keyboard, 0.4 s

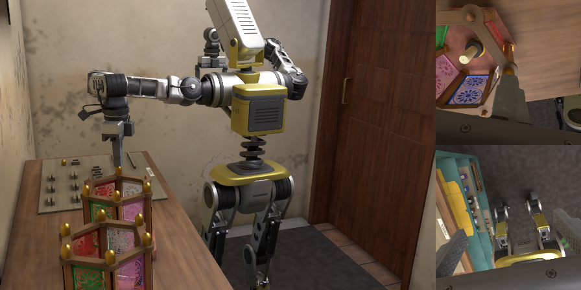R -21 302 1836, 0 100 0, 91 0 41, 110. L -260 400 1096, 0 100 0, 6 0 100, 0. Base. Camera 633, 1 30 95, 100 -3 0

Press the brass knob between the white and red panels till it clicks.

L> a1 f21
